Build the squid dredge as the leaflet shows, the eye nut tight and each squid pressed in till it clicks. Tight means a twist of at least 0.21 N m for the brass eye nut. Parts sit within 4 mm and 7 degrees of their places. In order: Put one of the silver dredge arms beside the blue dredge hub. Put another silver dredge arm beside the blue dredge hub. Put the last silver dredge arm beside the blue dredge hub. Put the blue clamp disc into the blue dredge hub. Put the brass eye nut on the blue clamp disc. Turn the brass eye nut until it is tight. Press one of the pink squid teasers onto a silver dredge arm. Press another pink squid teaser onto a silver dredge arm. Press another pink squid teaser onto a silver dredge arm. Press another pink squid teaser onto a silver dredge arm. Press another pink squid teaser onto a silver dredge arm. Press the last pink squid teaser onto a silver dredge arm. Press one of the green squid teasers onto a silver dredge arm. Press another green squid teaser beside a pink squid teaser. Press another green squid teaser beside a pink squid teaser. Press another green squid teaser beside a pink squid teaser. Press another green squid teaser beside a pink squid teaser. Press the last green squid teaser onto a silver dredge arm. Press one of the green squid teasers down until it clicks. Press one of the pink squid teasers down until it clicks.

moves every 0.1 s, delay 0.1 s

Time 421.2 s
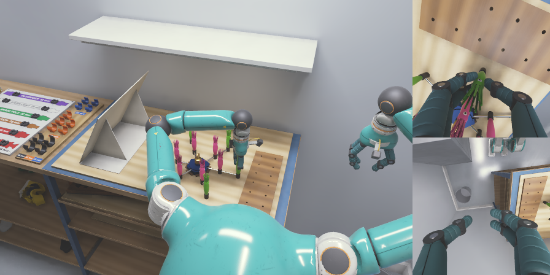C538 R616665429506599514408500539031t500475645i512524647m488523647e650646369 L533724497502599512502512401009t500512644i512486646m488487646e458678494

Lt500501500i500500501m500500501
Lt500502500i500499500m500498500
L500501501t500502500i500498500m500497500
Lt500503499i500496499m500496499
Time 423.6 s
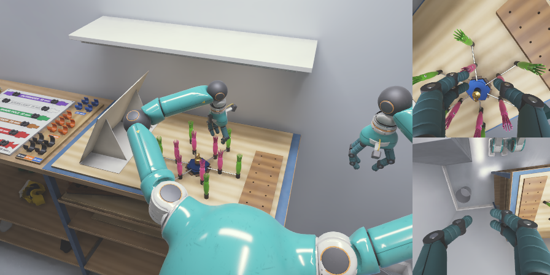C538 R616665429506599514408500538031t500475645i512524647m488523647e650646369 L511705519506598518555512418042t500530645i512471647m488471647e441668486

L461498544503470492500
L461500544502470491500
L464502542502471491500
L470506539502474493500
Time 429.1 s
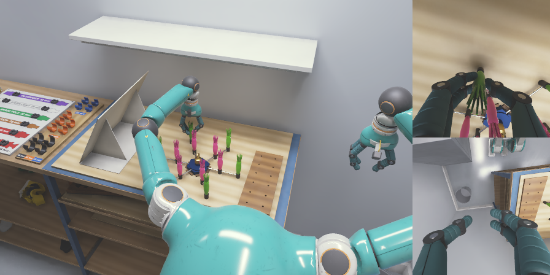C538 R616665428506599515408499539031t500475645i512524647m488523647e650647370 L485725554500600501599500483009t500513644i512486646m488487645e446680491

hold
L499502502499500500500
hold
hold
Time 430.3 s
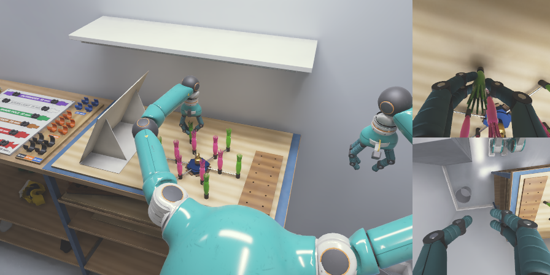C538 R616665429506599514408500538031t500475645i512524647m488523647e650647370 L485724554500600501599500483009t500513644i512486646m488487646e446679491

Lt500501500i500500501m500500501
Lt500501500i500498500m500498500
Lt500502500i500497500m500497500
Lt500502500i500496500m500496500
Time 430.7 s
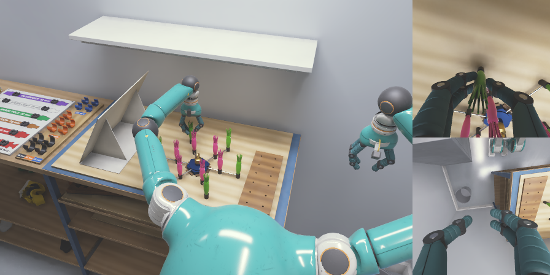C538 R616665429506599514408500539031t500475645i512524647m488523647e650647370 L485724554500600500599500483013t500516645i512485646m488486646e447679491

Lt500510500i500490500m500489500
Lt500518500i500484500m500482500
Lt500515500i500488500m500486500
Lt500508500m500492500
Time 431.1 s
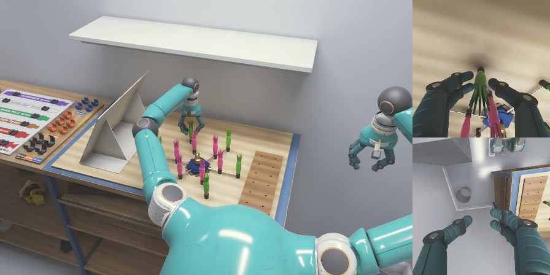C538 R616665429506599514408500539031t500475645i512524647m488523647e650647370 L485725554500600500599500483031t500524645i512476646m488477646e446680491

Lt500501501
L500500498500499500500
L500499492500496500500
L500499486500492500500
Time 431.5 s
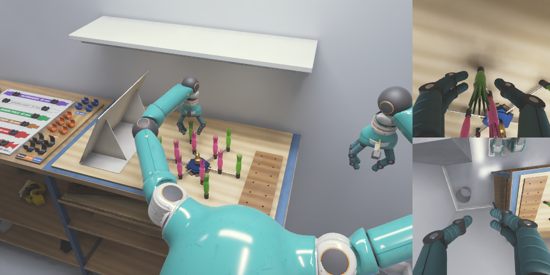C538 R616665429506599514408500539031t500475645i512524647m488523647e650647370 L485725553500600500599500483046t500532645i512469646m488469646e446680491

L501499479500489500500
L504499474500488500500
L507499472500490499500
L508500474499493499500
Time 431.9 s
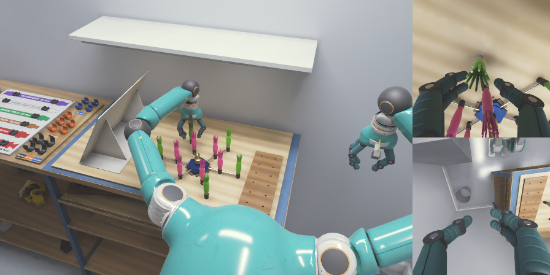C538 R616665429506599514408500538031t500475645i512524647m488523647e650647370 L485724545499600500600501498046t500532646i512469646m488469646e439679488

L507500480499495500500
L505500486499496500500
L503500493
hold
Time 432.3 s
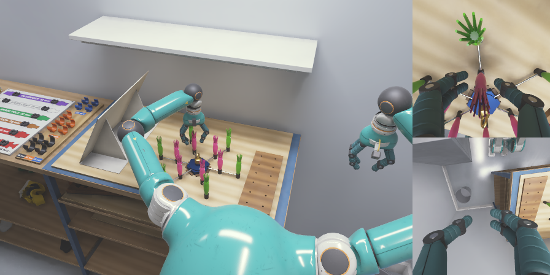C538 R616665429506599514408500539031t500475645i512524647m488523647e650647370 L488724536500600500600500507046t500532646i512469646m488469646e435678485

hold
Lt500498500i500501500m500501500
Lt500495500i500505500m500504500
Lt500495500
Lt500495500i500505500m500504500
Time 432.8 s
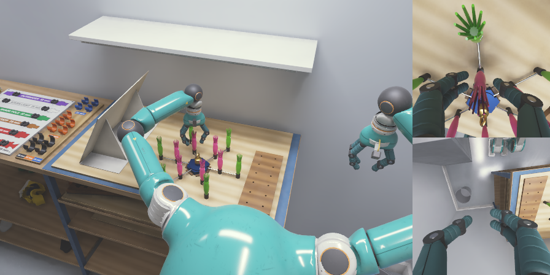C538 R616665429506599514408500539031t500475645i512524647m488523647e650647370 L489724535500600499600500507041t500529646i512471646m488471646e435678485

Lt500495500i500505500m500504500
Lt500495500i500505500m500504500
Lt500495500i500505500m500504500
Lt500495500i500505500m500504500
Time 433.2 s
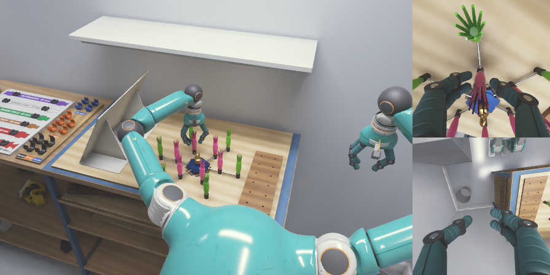C538 R616665429506599514408500539031t500475645i512524647m488523647e650647370 L489724535500600499600500507030t500523646i512477646m488475646e435678485

Lt500495500i500505500m500504500
Lt500495500i500505500m500504500
Lt500495500i500505500m500504500
Lt500495500i500505500m500504500
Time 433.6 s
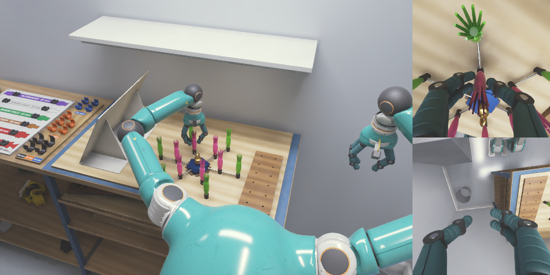C538 R616665429506599514408500539031t500475645i512524647m488523647e650647370 L489724535500600499600500507019t500517646i512482646m488480646e435678485

Lt500495500i500505500m500504500
Lt500500499i500499500m500504501
Lm500501500
Lt500487494i500510496m500507497
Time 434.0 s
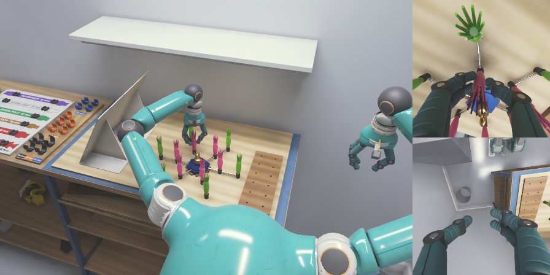C538 R616665429506599514408500539031t500475645i512524647m488523647e650647370 L489724535500600499600500507016t500516646i512484647m488483647e435678485

Lt500473487i500521491m500517492
Lt500469483i500524489m500522490
Lt500472484
Lt500473485i500524489m500522490
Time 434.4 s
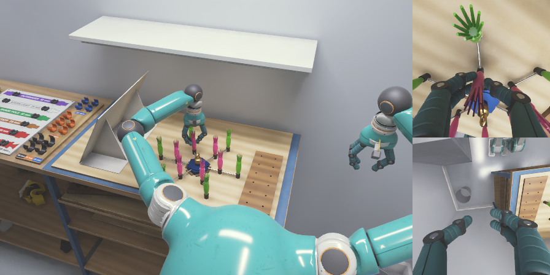C538 R616665429506599514408500539031t500475645i512524647m488523647e650647370 L489724535500600499600500507010t500512644i512485646m488484646e435678485

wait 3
L500499500
L500497500
L500496500
hold
L500499500
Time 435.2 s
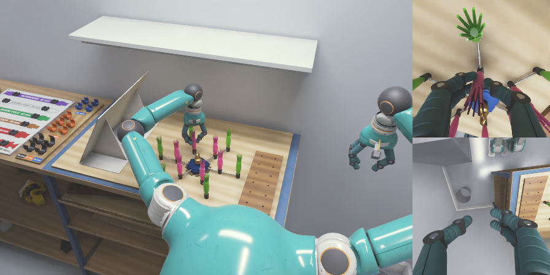C538 R616665429506599514408500539031t500475645i512524647m488523647e650647370 L489723535500600500600500507010t500512644i512485646m488484646e435678485

hold
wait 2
L500502500
L500504500
L500506500
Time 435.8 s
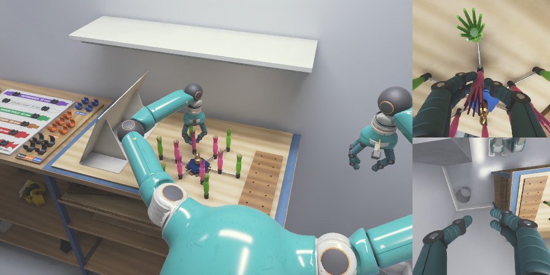C538 R616665429506599514408500539031t500475645i512524647m488523647e650647370 L489724535500600499600500507010t500512644i512485646m488484646e435678485

L500506500
L500506500m500523489
L500508500t500470481i500527486m500526487
L500510500t500466478i500530484m500529485
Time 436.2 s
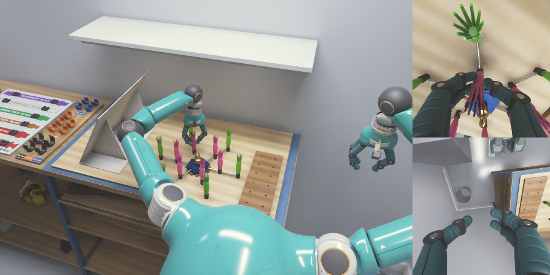C538 R616665429506599514408500538031t500475645i512524647m488523647e650647370 L489725535500600500600500507010t500512644i512485646m488484646e435678485

L500512500t500465476i500532483m500531484
L499514500m500530484
L499516500t500464474i500531484m500529485
L499516500
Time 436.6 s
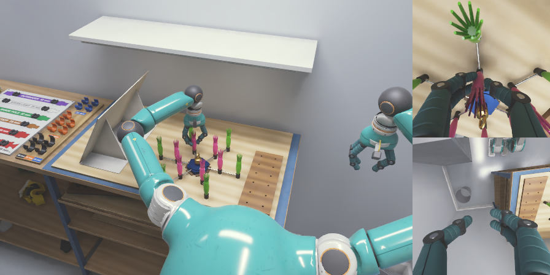C538 R616665429506599514408500539031t500475645i512524647m488523647e650647370 L489725535500600501600499507009t500511644i512486646m488484645e434679485

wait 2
L498513500
L498510500
L499507500
L499505500
hold
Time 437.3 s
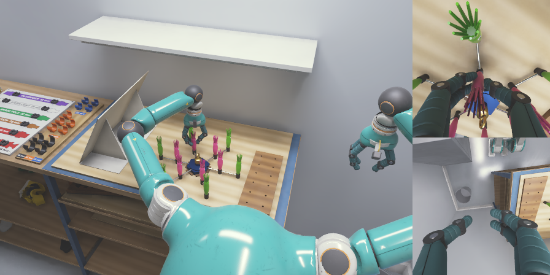C538 R616665429505599514408500539031t500475645i512524647m488523647e650647370 L489725535500600500600500507009t500511644i512485646m488484645e435679485

hold
L499504500t500480490i500517494m500516495
L499503500t500501500i500501500m500501500
L500502500t500501500i500499500m500499500
L500503500t500502500i500498500m500498500
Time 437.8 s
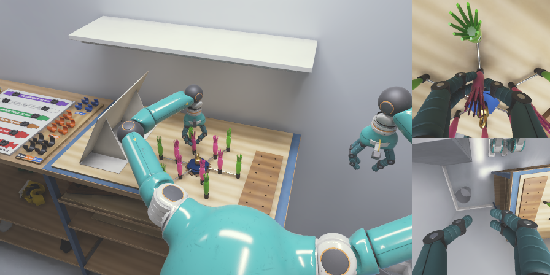C538 R616665429506599514408500539031t500475645i512524647m488523647e650647370 L489725535500600500600500507012t500513644i512485646m488483646e435679485

Lt500502500i500496500m500496500
Lt500510500i500492500m500491500
Lt500519500i500484500m500483500
Lt500516501i500487501m500488501
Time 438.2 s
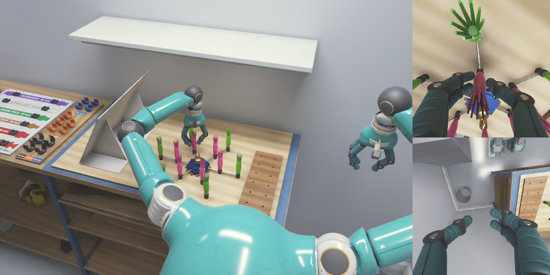C538 R616665429506599514408500539031t500475645i512524647m488523647e650647370 L489726535500600499600500507024t500519645i512479646m488477646e435679485

Lt500509501i500492501m500495501
L500498500t500504500i500496500m500499500
L500489500502500499500t500511500i500490500m500491500
L500479500503500499500t500510500m500491500
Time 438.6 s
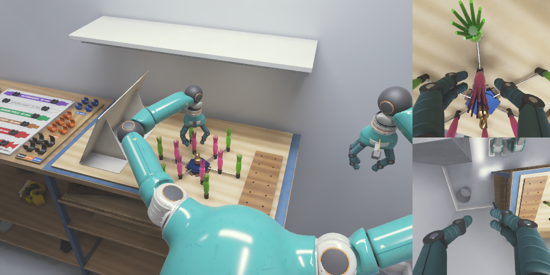C538 R616665429506599514408500539031t500475645i512524647m488523647e650647370 L489725535500600500600500507047t500532645i512468647m488468646e435679485

L500468500505500499500
L499461498506499498500
L496460487505494498500
L493462476503488498500e485483486
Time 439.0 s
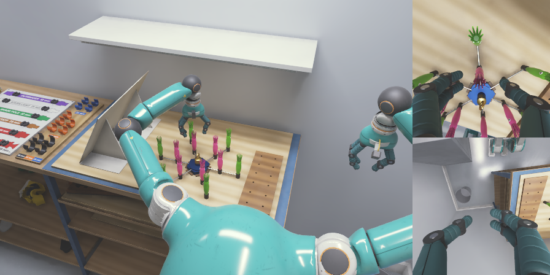C538 R616665429506599514408500539031t500475645i512524647m488523647e650647370 L488710534503600508600497509065t500542645i512460647m488460647e433675484

L492461470502480498500
L493460469500474498500
L494464472499473498500
L495469476499476499500
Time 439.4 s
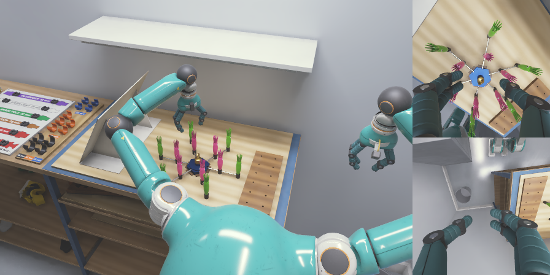C538 R616665429506599514408500539031t500475645i512524647m488523647e650647370 L485693522503599511592493540065t500542645i512459647m488460647e428668478

L496476481499481499500
L497483487500487499500e499490495
L499491493500493500500
hold
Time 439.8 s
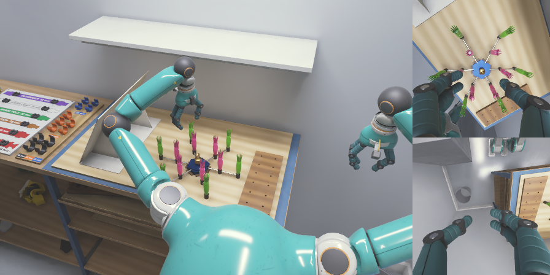C538 R616665429506599514408500539031t500475645i512524647m488523647e650647370 L483683514501599512579492561065t500542645i512459647m488460647e426663476

hold
hold
hold
hold
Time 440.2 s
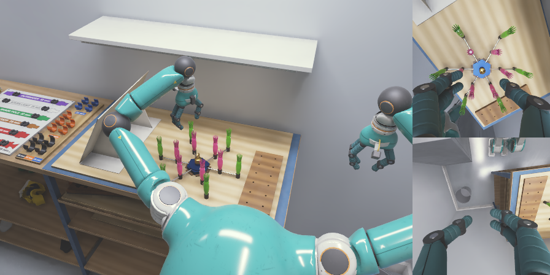C538 R616665429506599514408500539031t500475645i512524647m488523647e650647370 L484683514501599511578492562065t500542645i512459647m488460647e427663475

hold
hold
hold
hold
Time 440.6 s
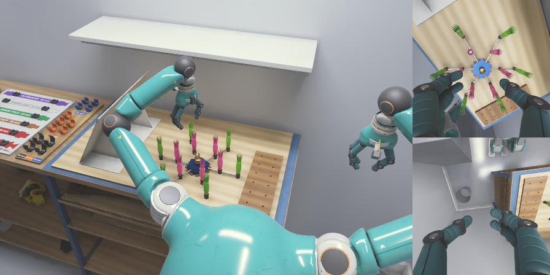C538 R616665429506599514408500538031t500475645i512524647m488523647e650647370 L484683514501599511578492562065t500542645i512459647m488460647e427663475

hold
hold
hold
hold
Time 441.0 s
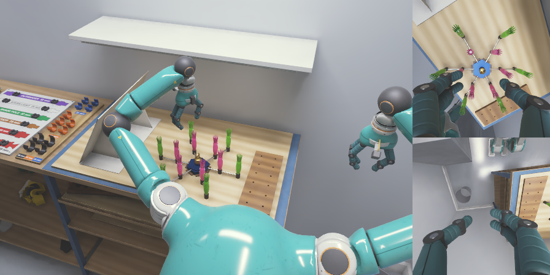C538 R616665429506599514408500538031t500475645i512524647m488523647e650647370 L484683514501599511578492562065t500542645i512459647m488460647e427663475

done
